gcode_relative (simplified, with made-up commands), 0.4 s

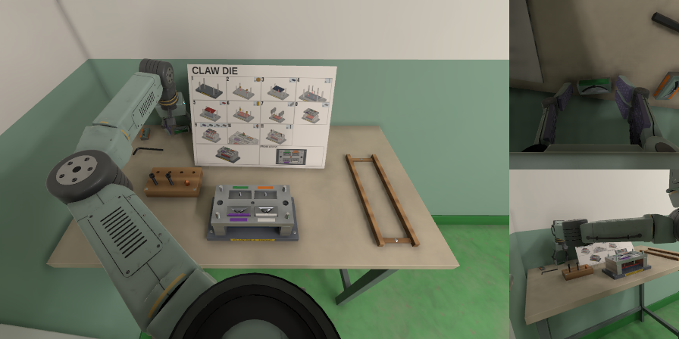R 893 277 26, 29 5 -96, -19 98 0, 72. Base. Head 0 49. Camera 234 0 545, 66 0 -76, 0 -100 0

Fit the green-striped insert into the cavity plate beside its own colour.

G91 G1 X0.0 Y0.0 Z0.0 A0.0 B-0.5 C0.0 S47.0
